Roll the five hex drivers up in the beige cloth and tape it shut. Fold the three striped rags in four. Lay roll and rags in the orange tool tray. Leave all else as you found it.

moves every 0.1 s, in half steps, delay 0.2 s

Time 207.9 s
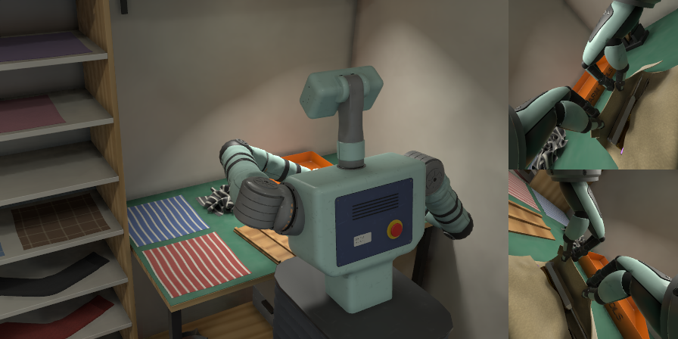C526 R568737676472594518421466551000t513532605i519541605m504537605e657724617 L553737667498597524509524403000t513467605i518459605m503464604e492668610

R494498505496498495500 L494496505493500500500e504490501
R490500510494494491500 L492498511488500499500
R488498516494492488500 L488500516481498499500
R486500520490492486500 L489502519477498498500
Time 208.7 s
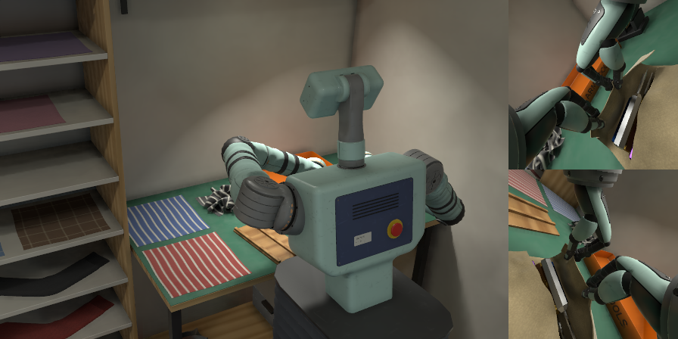C526 R564739681484598508413482546000t513533605i519541605m504537605e652717633 L550738673499600503510503401000t513467605i518459605m503464604e494666611

R490502515495490487500 L491502513480500498500
R493502510495492489500 L493502510484500498500
R495500504497494493500 L495500504491500499500
R497498500 L496498499496500499500
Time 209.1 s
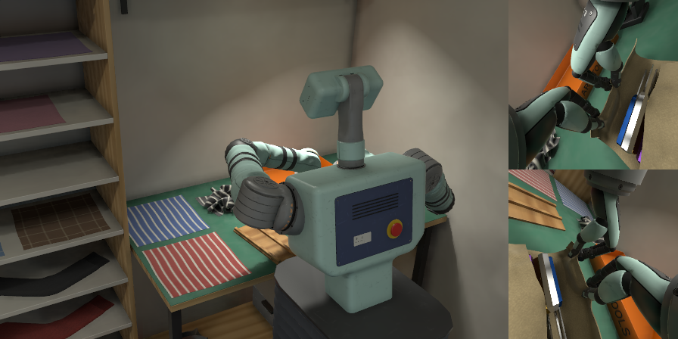C526 R562740685494600502408494539000t513533605i519541605m504537605e647713641 L548740676502599486510486401000t513467605i518459605m503464604e497669611

hold
hold
hold
hold
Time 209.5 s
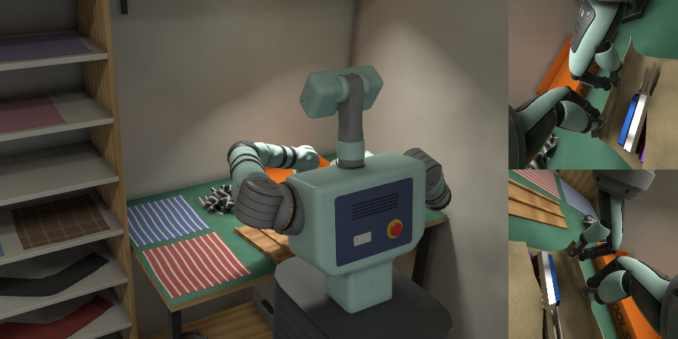C526 R562741686497600501407496538000t513533605i519541605m504537605e647713641 L548740677502598483510482402000t513467605i518459605m503464604e498670611

hold
hold
hold
hold
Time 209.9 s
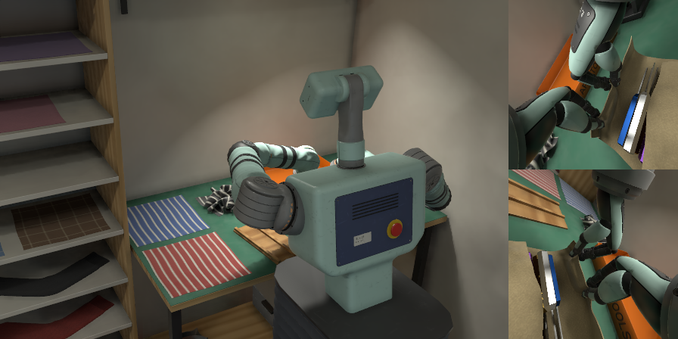C526 R562741686496600501407496538000t513533605i519541605m504537605e647713641 L548740677502598483510483402000t513467605i518459605m503464604e498670611

Lt503474488i497516492m501503498
Lt501493496i499500499m500490501
Lt500514499i500479501m500474502
Lt500522499i500477500m499471501
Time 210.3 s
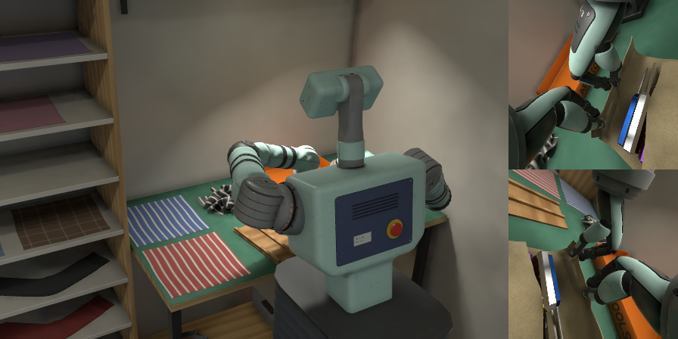C526 R562741686496600501407496538000t513533605i519541605m504537605e647713641 L548740677502598483510483402000t513467605i519458605m503464604e498670611

Lt500525500i499476499m501481500
Lt500514500i499488499m501489499
Lm501495500
Lt500501500
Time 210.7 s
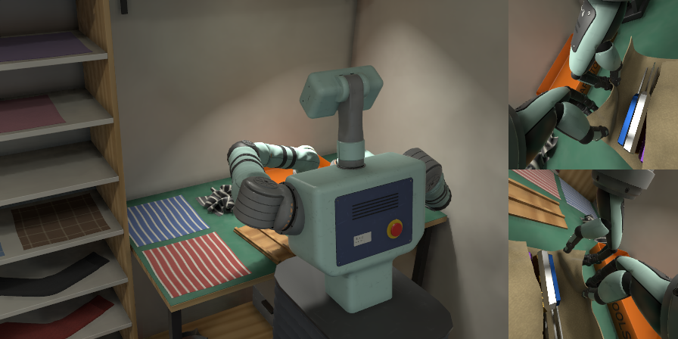C526 R562741686497600501407496538000t513533605i519541605m504537605e647713641 L548740677502598483510483402040t513487604i518434605m503436605e498670611

hold
hold
hold
hold
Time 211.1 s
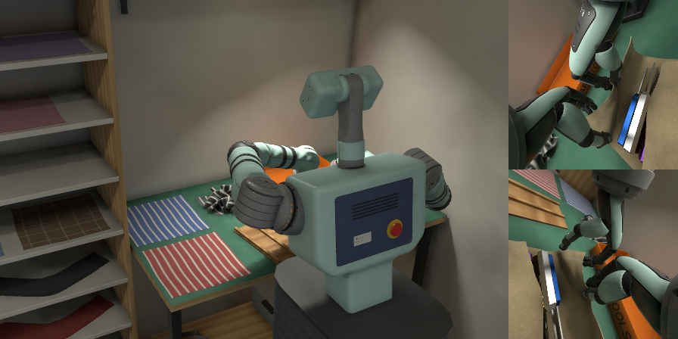C526 R562741686497600501407496538000t513533605i519541605m504537605e647713641 L548740677502598483510483402045t513490604i517432605m503432605e498670611

hold
hold
L500496497
L500494497502502501500
L500488497
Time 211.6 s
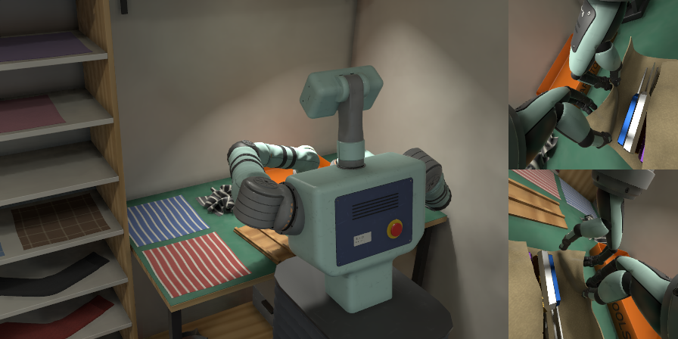C526 R562741686497600501407496538000t513533605i519541605m504537605e647713641 L548740677502598483510483402045t513490604i517432605m503432605e498670611

L498484496503502500500
L499482494503504500500
L499482494502504501500
L499482494502506501500
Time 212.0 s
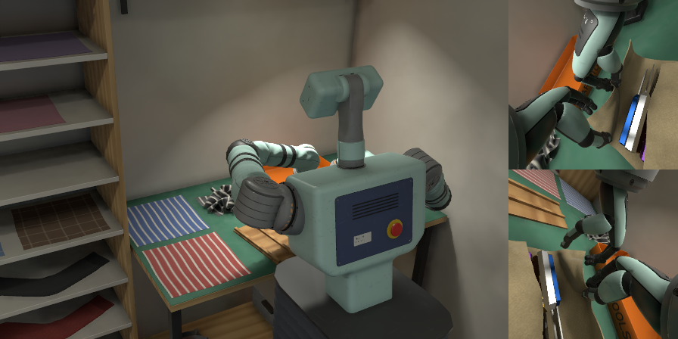C526 R562741686496600501407496538000t513533605i519541605m504537605e647713641 L548738676501599484508484402045t513490604i517432605m503432605e496668611

L499482494503506500500
L499484492506508499500
L498486489507510500500
L500490483509516501500e481490496
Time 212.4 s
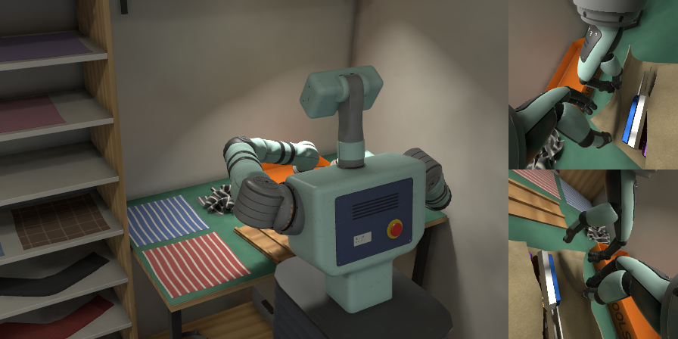C526 R562741686496600501407496538000t513533605i519541605m504537605e647713641 L548735676500599487503487401045t513490604i517432605m503432605e494666611

L499494477510522500500e473492493
L500498476511524498500
L500500473514524498500
L500500473514526498500
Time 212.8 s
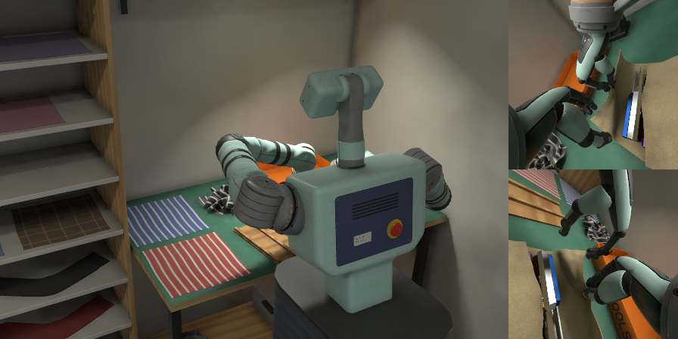C526 R562741686496600501407496538000t513533605i519541605m504537605e647713641 L548734672499600495488495401045t513490604i517432605m503432605e488664609

L500500473512526496500
L500498473512526496500
L500500473512526496500
L500500476512524494500
